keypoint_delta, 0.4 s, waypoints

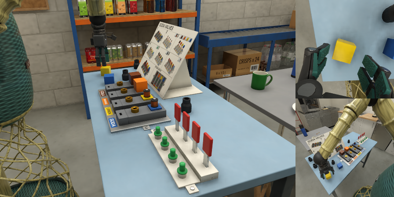R -257 327 1205, 0 100 -1, -3 -1 -100, 74. Base. Camera 405, -1 42 91, 100 4 0

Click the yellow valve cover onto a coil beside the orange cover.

R508511504500500501500500501 B500500500
